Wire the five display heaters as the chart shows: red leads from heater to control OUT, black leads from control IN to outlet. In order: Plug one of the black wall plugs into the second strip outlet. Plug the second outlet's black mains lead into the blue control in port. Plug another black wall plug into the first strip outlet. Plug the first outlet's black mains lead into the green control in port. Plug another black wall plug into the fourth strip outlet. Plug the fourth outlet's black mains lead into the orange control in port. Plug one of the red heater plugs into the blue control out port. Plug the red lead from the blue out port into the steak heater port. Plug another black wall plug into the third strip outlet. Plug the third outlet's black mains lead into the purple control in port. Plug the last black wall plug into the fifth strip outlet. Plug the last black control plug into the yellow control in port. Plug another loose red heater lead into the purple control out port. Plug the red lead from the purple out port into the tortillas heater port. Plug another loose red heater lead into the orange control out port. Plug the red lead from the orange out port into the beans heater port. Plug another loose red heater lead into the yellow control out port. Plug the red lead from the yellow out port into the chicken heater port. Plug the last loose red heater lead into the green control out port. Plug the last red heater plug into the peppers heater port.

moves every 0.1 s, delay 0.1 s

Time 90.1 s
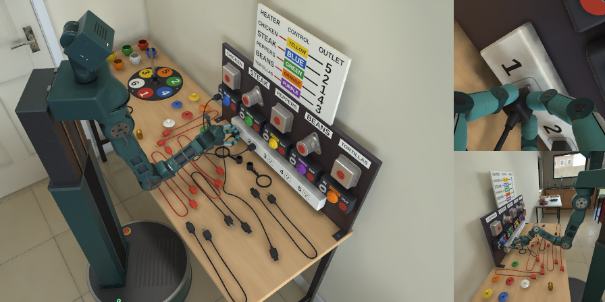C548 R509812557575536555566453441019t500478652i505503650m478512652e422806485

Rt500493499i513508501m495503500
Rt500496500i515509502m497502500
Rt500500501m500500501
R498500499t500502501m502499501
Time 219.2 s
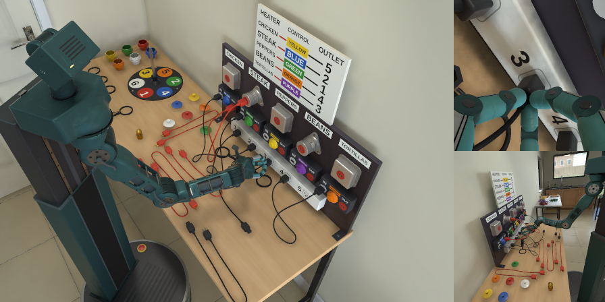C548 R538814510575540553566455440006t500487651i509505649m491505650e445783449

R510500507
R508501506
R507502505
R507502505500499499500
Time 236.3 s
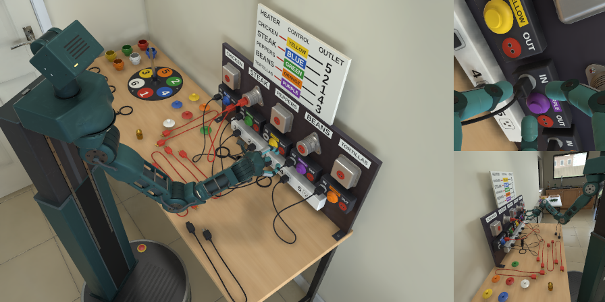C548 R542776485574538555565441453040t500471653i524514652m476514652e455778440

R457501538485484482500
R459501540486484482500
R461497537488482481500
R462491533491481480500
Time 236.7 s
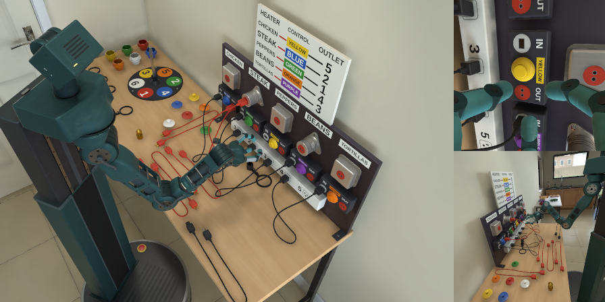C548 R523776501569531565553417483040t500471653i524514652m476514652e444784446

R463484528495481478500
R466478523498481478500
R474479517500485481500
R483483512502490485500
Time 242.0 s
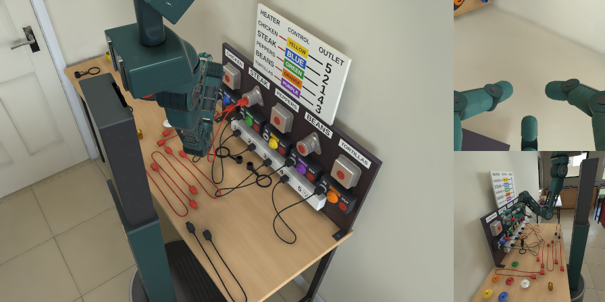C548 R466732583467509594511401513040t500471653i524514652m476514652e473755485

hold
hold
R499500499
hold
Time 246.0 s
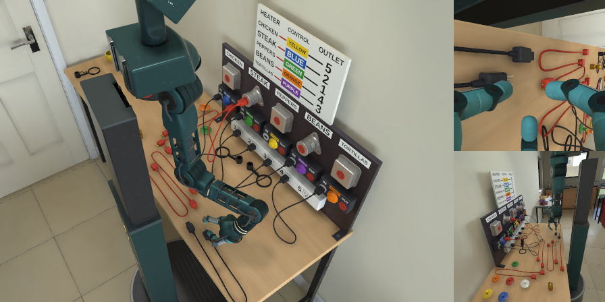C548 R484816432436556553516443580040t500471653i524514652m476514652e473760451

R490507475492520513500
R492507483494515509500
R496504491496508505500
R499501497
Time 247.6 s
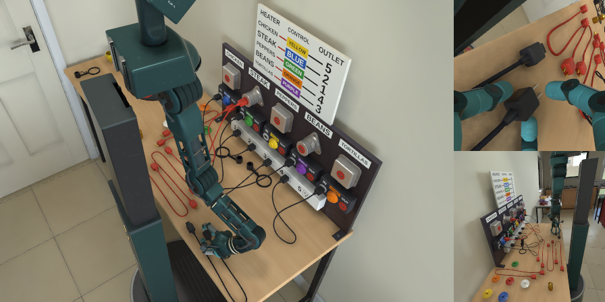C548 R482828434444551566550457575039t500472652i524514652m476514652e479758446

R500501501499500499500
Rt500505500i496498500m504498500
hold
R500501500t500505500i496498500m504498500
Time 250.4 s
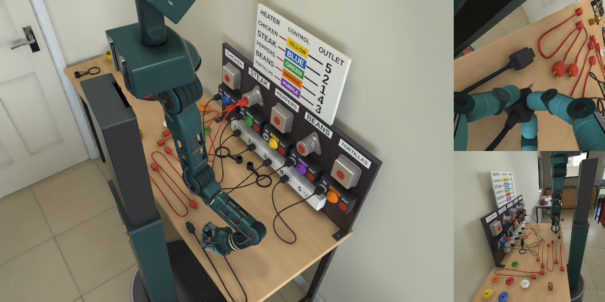C548 R482822434445552565550458576016t500480652i505503650m480511652e476759448

R518491496505499487500m520487488
R530484493507498479500i490495494m520486488
R538479492507498472500i490495494m520486488
R542476493505501469500t499518491i488494492m522484486
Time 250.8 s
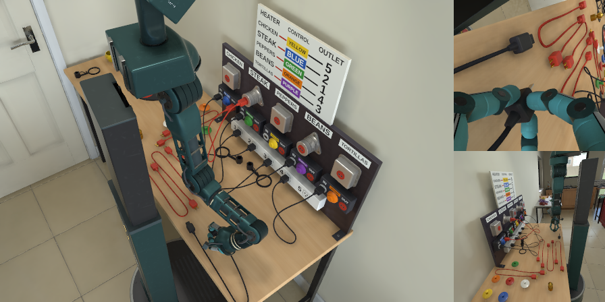C548 R492817432456558568537442573016t500480652i505503650m481511652e475759448

R544474495503506469500t499520490i485492490m525483484
R541476499503514473500t499522488i483491488m527481481
R536481504504522480500t499522488i483491488m527481481
R531488508506528487500t499522488i483492488m527481481
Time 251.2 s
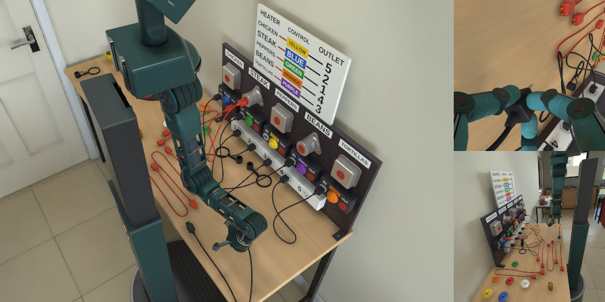C548 R511807431493566574518427566015t500480651i505503650m481511651e473759448

R526492510509531493500t499520489i487493491m524482483
R522495511512531497500t499517491i489495493m521483485
R521495511514530499500t499515493i492497496m519485488
R520495511516529500500i492497496m519484488
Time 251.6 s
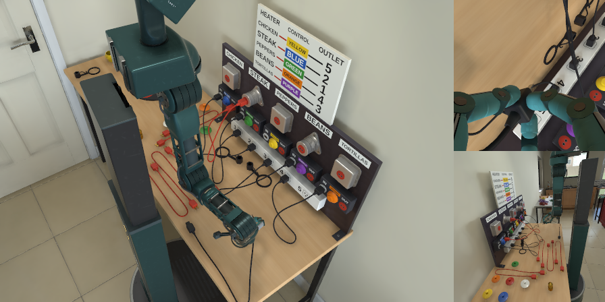C548 R523804435533555577536417543015t500480651i505503650m481511651e470760451

R519494512518527501500t499516492i492497495m519484487
R519494512520526503500t499516492i492497496m519484487
R520495512522524505500t499516492i493497496m519484487
R520499512522522508500t499516492i493497496m519484487
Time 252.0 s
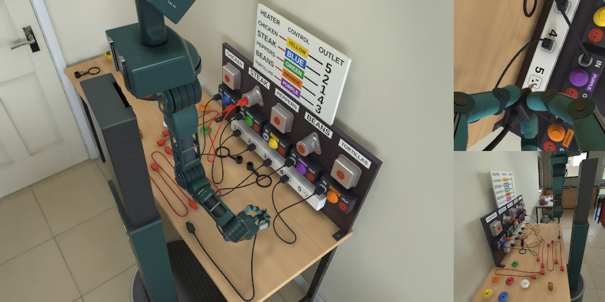C548 R532801440561536570548412502015t500480652i505503650m481511651e467760454

R520505513522519513500t499519490i490496494m522482484
R521513513521516518500t499521489i488494493m525481482
R521521513519514522500t499523487i485493490m527479479
R519524512515511522500t499523487i486493491m527479479
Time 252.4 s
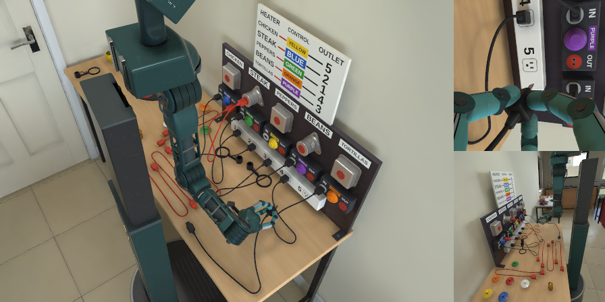C548 R541804446573529562561430462015t500480652i505503650m481511651e470760452

R516524510511509519500t499523487i486493491m527479479
R511517506506506513500t500522489i478487482m527484483
R504508503
Rt500519491i481489485m525486486
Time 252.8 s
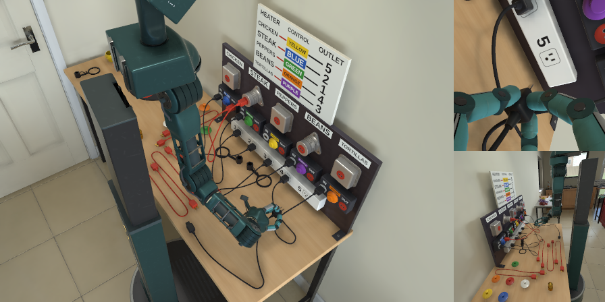C548 R547813449571538559570452446015t500480651i504503649m481511651e474759449

R499500500500500500500t500515493i486492490m520489490
hold
Rt500516493
hold
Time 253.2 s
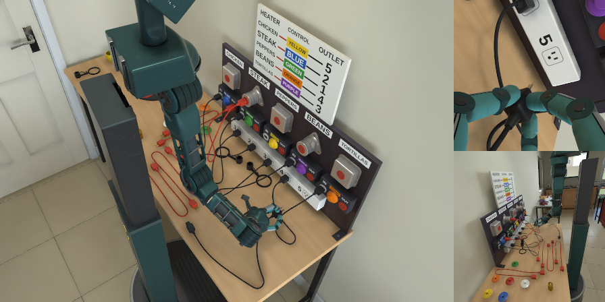C548 R547813449571538559570453446015t500480652i504503649m480511652e473759449

R508499505
R520499514
R529500520
R532500522t500517492i484491488m522487488
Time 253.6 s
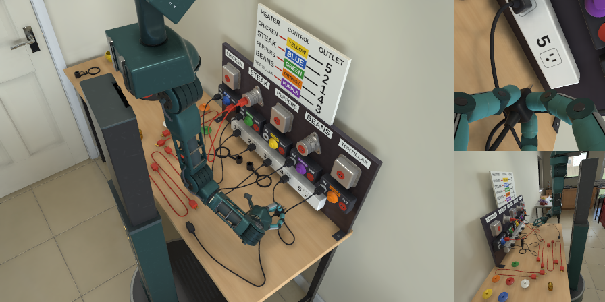C548 R551813452571538559570452446015t500480652i504503649m480511652e475759449

R533499522t500520490i482489486m525486486
R532499522t500522488i479488483m527484483
R524499517t500523488i478487482m528484482
R512499508
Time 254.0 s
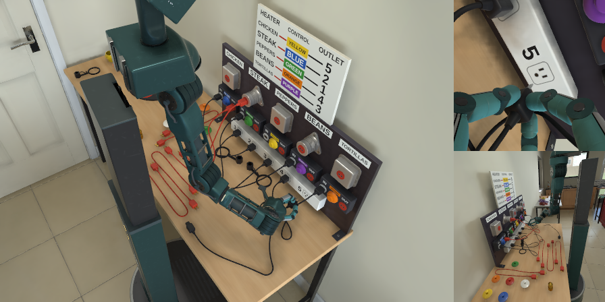C548 R566813463571539559570452446014t500480652i504502649m481511652e483758448

Rt500520490i481489485m526485485
R499500500t500516493i486492490m521488489
hold
hold
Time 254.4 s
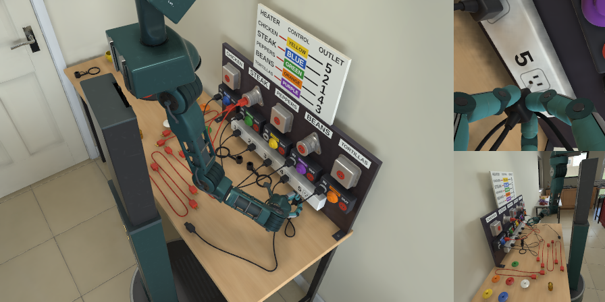C548 R568813464571539559570452446015t500480652i504502649m480511652e484758448

R503500502501500499500
R505500504502501497500
R506500504
R504500504501500499500
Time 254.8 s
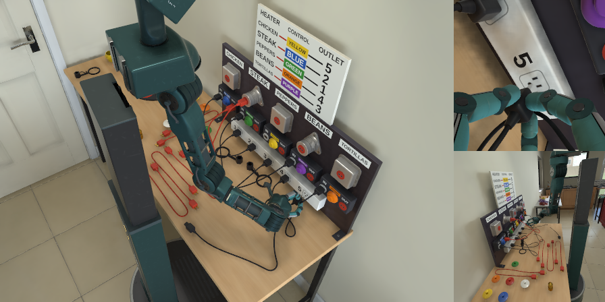C548 R569813465573536559568452445015t500480652i504502649m480511652e485758448

R505500504t500518491i484491488m523487487
R506500504t500520490i482490486m525485485
R508500505t500522488i479488483m528484483
R509500507t500523487i478488482m529483481
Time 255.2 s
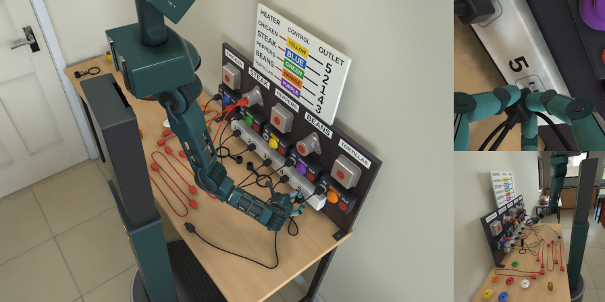C548 R571813466573535559568452445014t500480652i504502649m480511652e486757448

R507500506
Rt500523488
hold
hold
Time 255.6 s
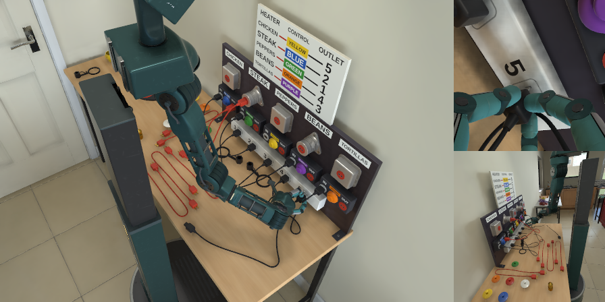C548 R573812468573535559568452445013t500481652i502501648m480511652e488757448

R502501501t500520489i483490486m527485484
R500500500t500512495i495497495m517490492
R500500500t500497500i514508503m502499499
Rt500493501i520512504m497502501
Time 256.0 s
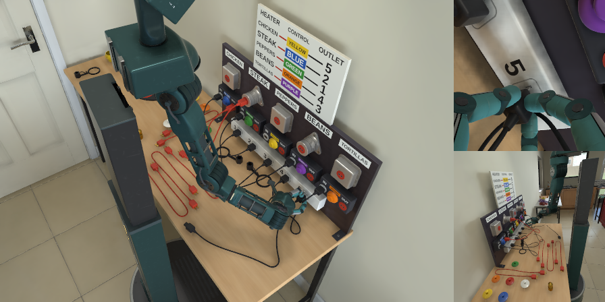C548 R573812468573535559568452445014t500480652i503502648m480511652e487757448

Rt500493500i521512504m496502500
Rt500494500i511507502m497502500
R500500500t500498500i504502501
R498501498t500501500m499501500
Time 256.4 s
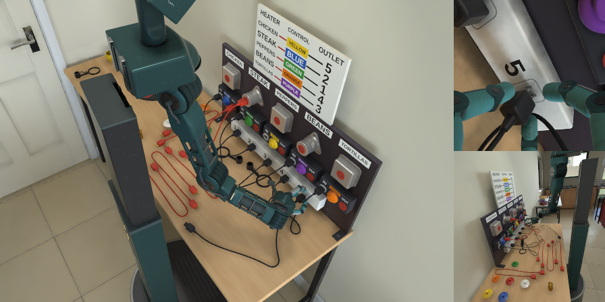C548 R573812468573535559568452445038t500472652i523513652m477514652e487757448

R489504491499504503500
R481508486499507505500t500502500i498499500m502499500
R485506490499505504500t500502499i496498498m503498499
Rt500505498i492495497m508495497
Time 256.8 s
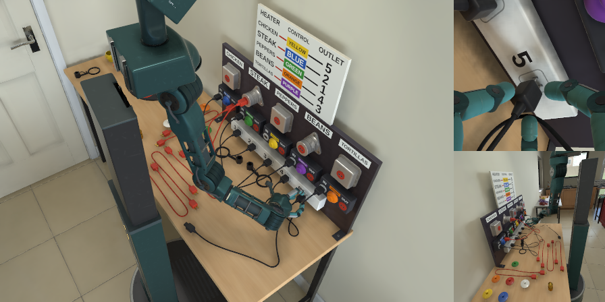C548 R569814464574539555567454442037t500474652i523513653m476514652e483758449

Rt500501500i499499500m501500500
Rt500502499i497498499m503498499
Rt500499502i501501502m499501502
Rt500505501i496498501m504498501
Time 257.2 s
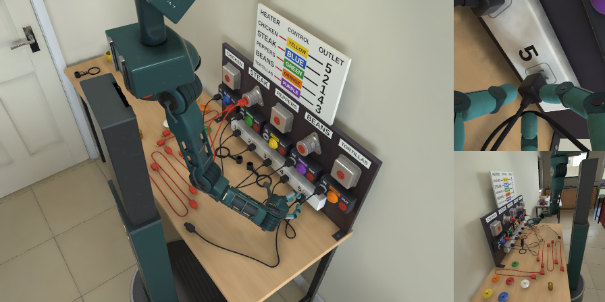C548 R567815463574540554567455441027t500477651i518510651m481511651e482758449

Rt500509501i498499501m507496501
Rt500505500i496498500m504498500
Rt500505500i496498500m504497500
Rt500501499i499499499m502499499
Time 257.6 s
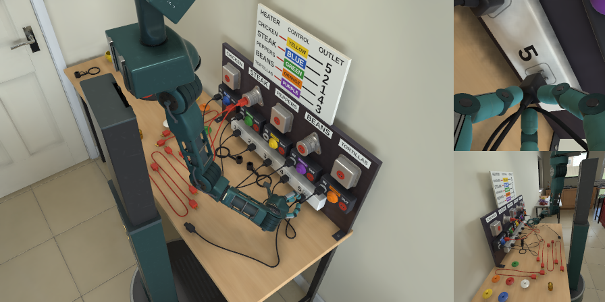C548 R567815463574540554567454441018t500484652i516509652m485509653e482758449

Rt500505498i495497497m506496497
Rt500501500i499499500m501499500
Rt500503499i496498499m504498498
Rt500506498i493496497m508495496
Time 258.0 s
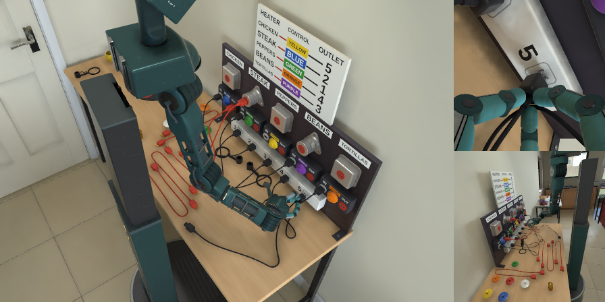C548 R567815463574540554567454441011t500487652i512507651m488507652e482758449

R503500503t500506497i492496496
R509499507
R513499510t500505498i494496497m508496496
R514499512t500502499i498499499m504497498
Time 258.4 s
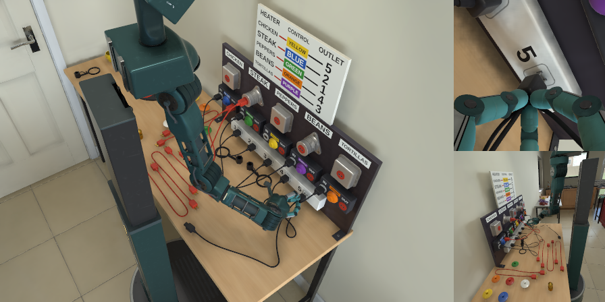C548 R569814464575540553567455441005t500490650i508505650m490506650e483758449

R513501512
R513502511i498499499
R513502510t500503499i497498499m506497498
R511502509t500504499i496497498m507496498
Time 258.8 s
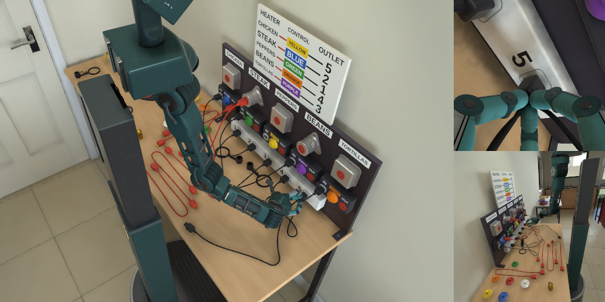C548 R570814466575540553566455441005t500489650i508505649m489506650e483758449

R510501508i494497497m508495497
hold
R509501507
R507502506
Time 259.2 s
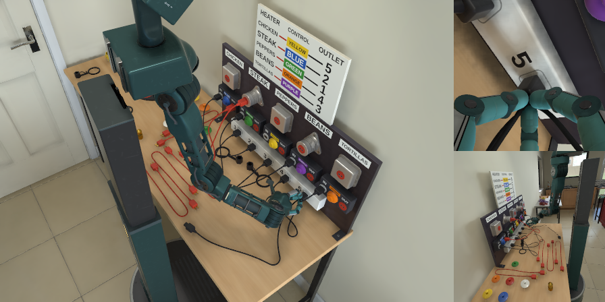C548 R570814466574540553567455441005t500490650i508505649m489506650e484758449

R507502505
hold
hold
R502500502t500503499i496498499m506496498
R497497498500500500500t500494501i504502501m498501501
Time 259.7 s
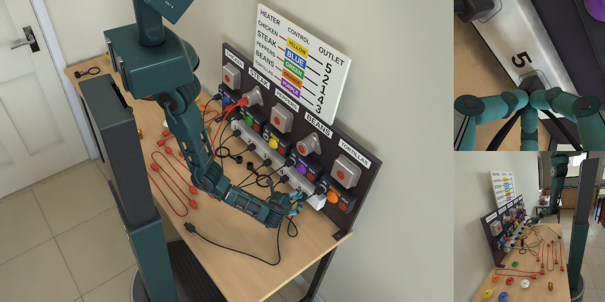C548 R570814466575540553567455441005t500490650i508505649m490506650e483758449

R494491496500500501500t500486502i514508503m489506502
R491485494t500483501i518510503m486508502
R487480491t500488501m486508502
R486480490m490506501
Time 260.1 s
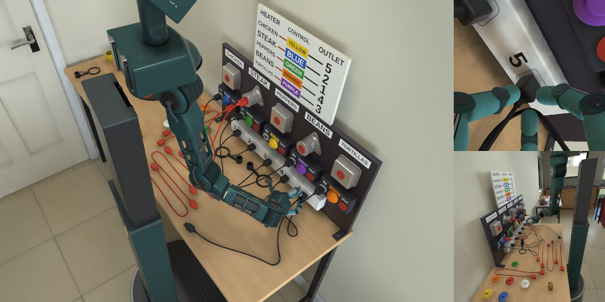C548 R568810464574541553567455441027t500477652i518510652m481511652e480759450

R492488493
R498497499
hold
hold
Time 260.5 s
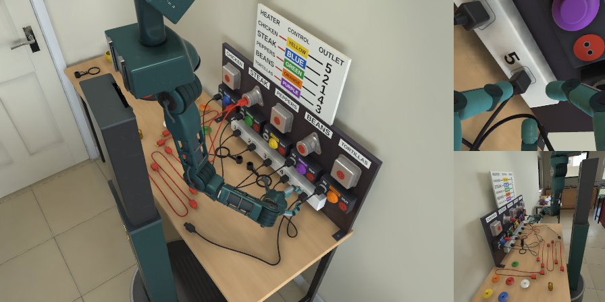C548 R564805461574541553567455441043t500471653i525514652m471516653e477759451

Rm501499500
R498498498m502499500
R489496492m503498499
R480493486m503498499
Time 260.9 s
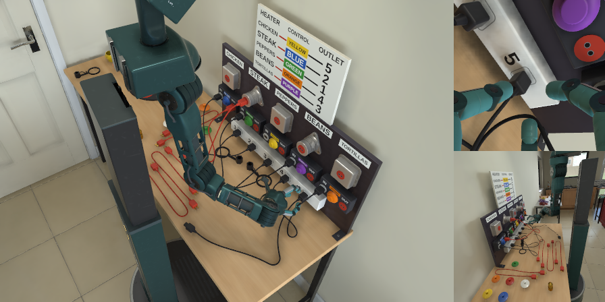C548 R564805461574541553567455441043t500471653i525514652m472516653e476759451

R476492483m503498499
R475492483499499499500
R475494485492496493500m502499500
R475496486484492487500
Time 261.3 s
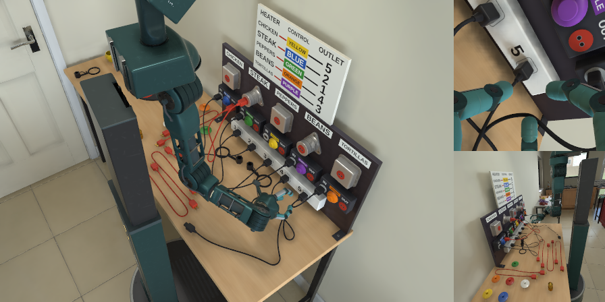C548 R553801453574540553567453442040t500471653i525514652m475514652e470760453

R473497487478488485500
R472497487476486487500m500500501
R471500488476485490500
R471503488476483492500m499500500
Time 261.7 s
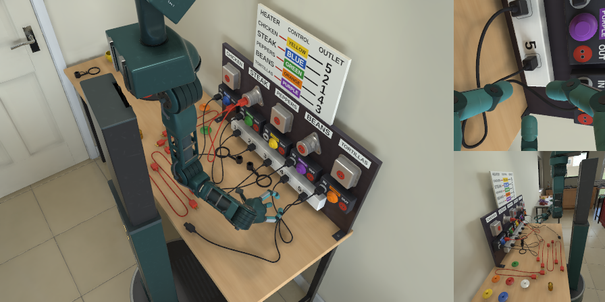C548 R543800448574541554563429469040t500471653i525514652m476514652e464760458

R470507488477480496500
R469508488478478499500
R468510488480477502500
R466511489481476505500
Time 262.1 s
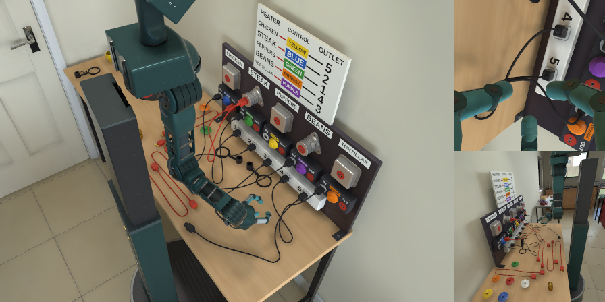C548 R528803442559557558559421518040t500471653i525514652m476514652e461760462

R464512489484475508500
R462513490487474510500
R461514490490474513500
R460514491492474516500
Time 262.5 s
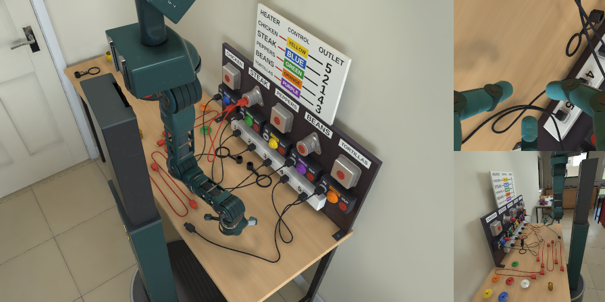C548 R511809438529575560554436555040t500471653i525514652m476514652e461760462

R458512491495474518500
R457510491498475519500
R456509493501477521500
R456508494503479523500
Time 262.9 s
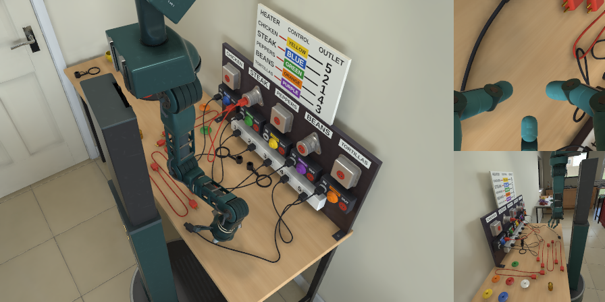C548 R494813434492581559545451574040t500471653i525514652m476514652e461760461

R456507495505480524500
R457508496506481522500
R464509498506483518500
R473508500505487513500
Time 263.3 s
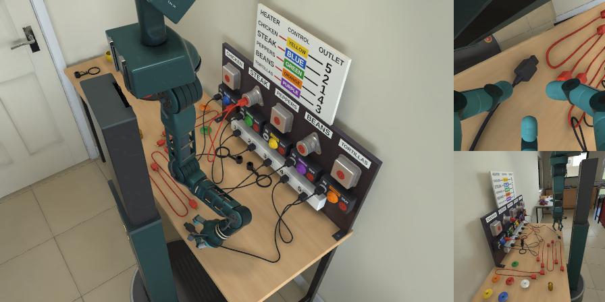C548 R474816432449567555536459584040t500471653i525514652m476514652e462760460

R485505500503493507500
hold
hold
hold
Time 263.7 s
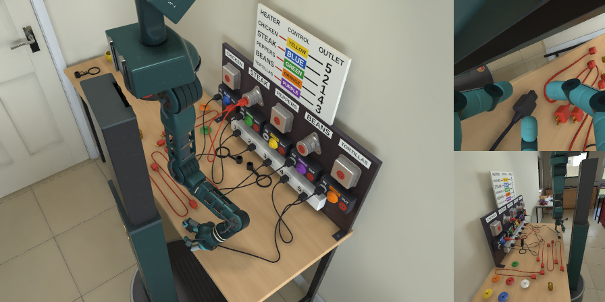C548 R466818431435557551531459586040t500471653i525514652m476514652e462760460

hold
R500504511
R500508521499502499500
R499509526
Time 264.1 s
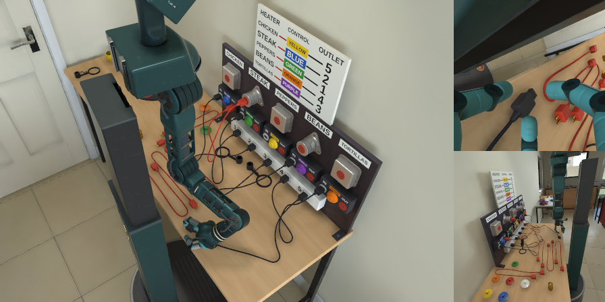C548 R466820434435557551531459586040t500471653i525514652m476514652e461760460

R499510523500502499500
R499515515500502500500
R501520505
R501517500
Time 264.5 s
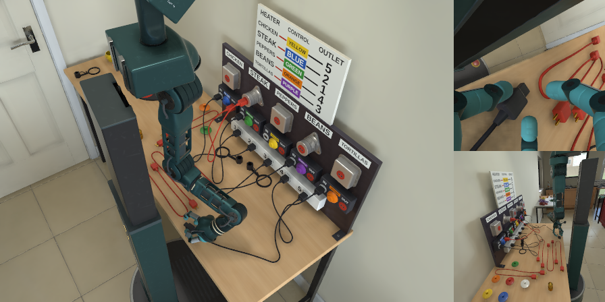C548 R466826442437557552534459585040t500471653i525514652m476514652e458760462

R501511499
R500505500
Rt500502500i498499500m502499500
Rt500503501i496498501m503498501
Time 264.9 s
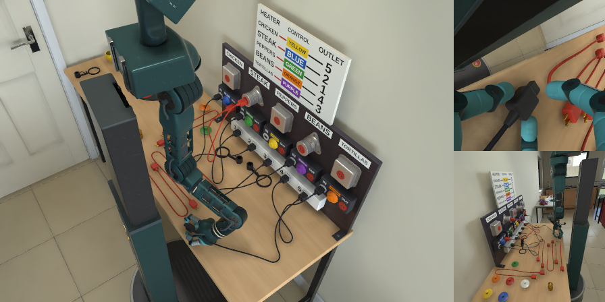C548 R466829442437557552534459585037t500474652i524514652m477513652e459760461

Rt500503501
Rt500503501i496498500m503498501
Rt500499500i495497499m499500500
Rt500498500i495497500
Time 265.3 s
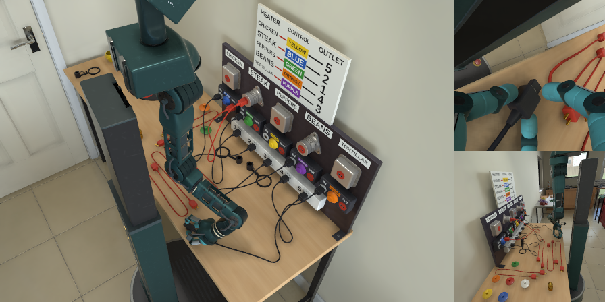C548 R466829442437558552534459585030t500477652i520512653m480512653e459760461

Ri495497500
Ri496498500
Ri495497500
Ri495497500
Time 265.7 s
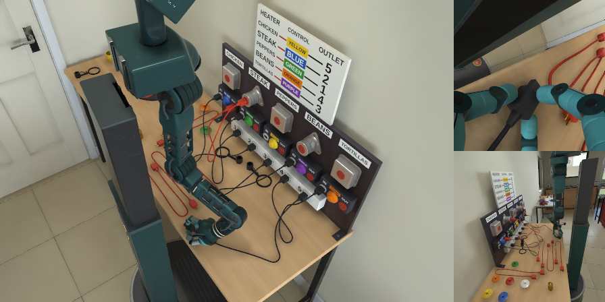C548 R466829442437558552534459585026t500477652i515509653m479512652e459760461

Ri495497500
Ri495497500
Ri495497500
Ri499499499
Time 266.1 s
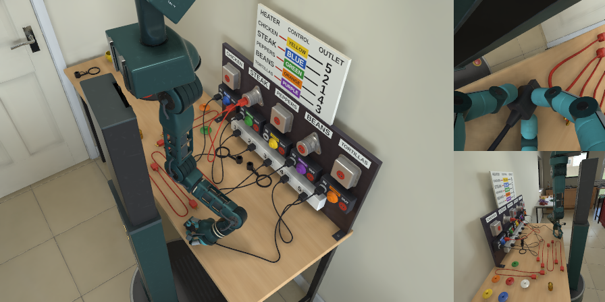C548 R466829442437558552534459585022t500477652i510506653m479512652e459760461

Rt500507498i490494493m509495496
Rt500515494i480489486m519489491
Rt500520490i474485480m525485485
R500497500
R500492500
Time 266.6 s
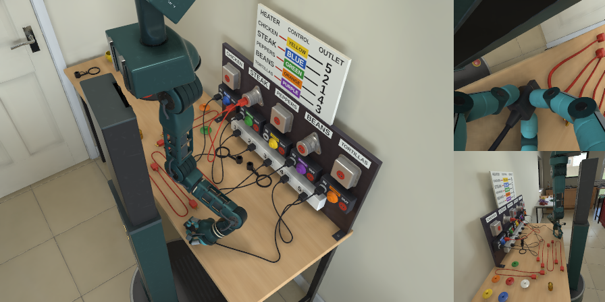C548 R466829442437557553534459585017t500479651i507504652m481511651e459760461

R500487500i479488484
R500484500t500519490i486492489m524486485
R500489500t500517491i493496495m521487487
Rt500513494i498499499m517489491
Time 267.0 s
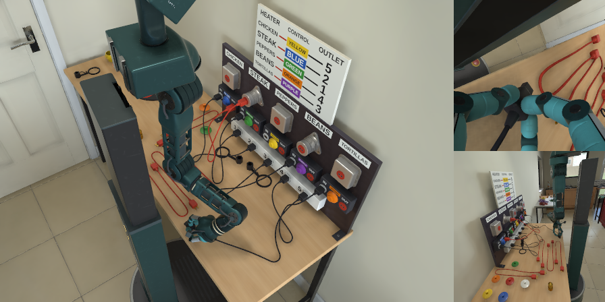C548 R466823442437558552533459585012t500479651i500500647m481511651e457760463

R499499500m516488490
Rm516487490
R499498499500499499500m516487490
R496489498502494497500i498499500m516486490
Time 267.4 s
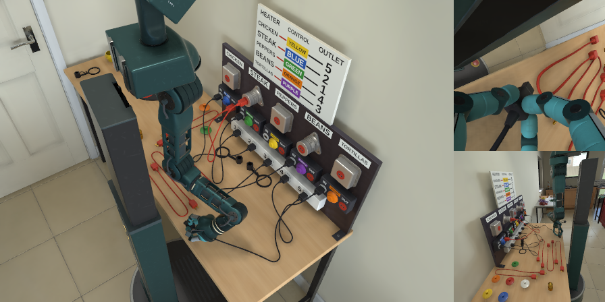C548 R466823442437558552533459585012t500479651i500500648m481511651e457760463

R492478498503488494500m516486490
R489469497502485492500t499514493m516485489
R489465499501485489500t499515493i498498499m517484489
R497473506498495486500t499517491i495497497m519482486
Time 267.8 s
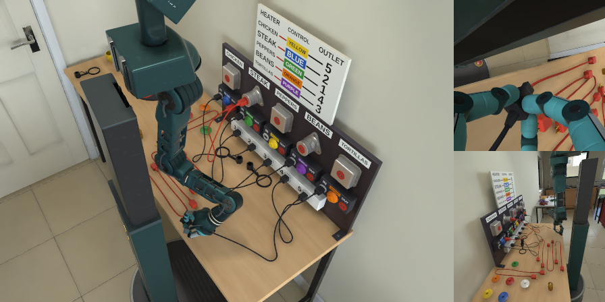C548 R462811441436565541511454588012t500479651i500500648m481511651e447757470

R507483513495507484500t499520490i493496496m521481484
R515492515493517484500t499521489i493496495m523480483
R519497514493522484500t499521489m523480483
R521499511493524485500t499521488i494496496m523479482
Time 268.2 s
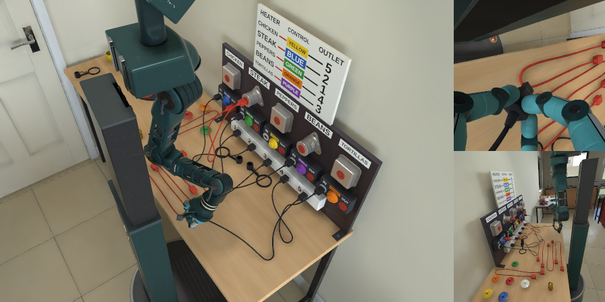C548 R468807446462581544518460590011t500479651i500500648m482511651e439754476

R522498509493524485500t499519490i498499499m520480485
R523497506493524485500t499515493i502501502m516482488
R523497504493523484500t499515493m516482488
R524496502493523483500t499516492i501500501m516482487
